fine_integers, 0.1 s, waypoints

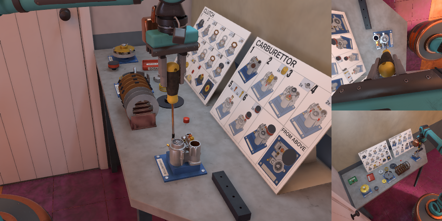R 691 -143 259, 1 0 -100, -99 -16 -1, 33. Camera 527 -830 581, 18 85 -50, 98 -21 0
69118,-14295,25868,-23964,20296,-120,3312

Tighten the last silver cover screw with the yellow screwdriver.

69250,-14187,25645,-19322,24723,-52,2346
